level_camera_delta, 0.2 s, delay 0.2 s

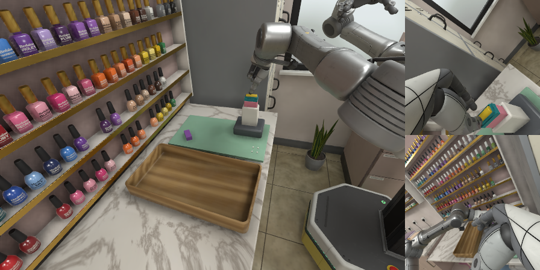R 488 96 690, -30 40 -87, -94 1 33, 104, tips 9 -10 133, 25 112 135, 7 113 135, -11 113 131. L 163 326 703, -33 94 12, -34 0 -94, 5, tips 16 -35 134, 17 -65 136, 6 -47 80, -11 -43 71. Base. Camera 534, -5 60 80, 100 9 0

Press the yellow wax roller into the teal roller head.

R499500501 L501501503493503481496t500496500i500508500m500500501r500500500 B500500500
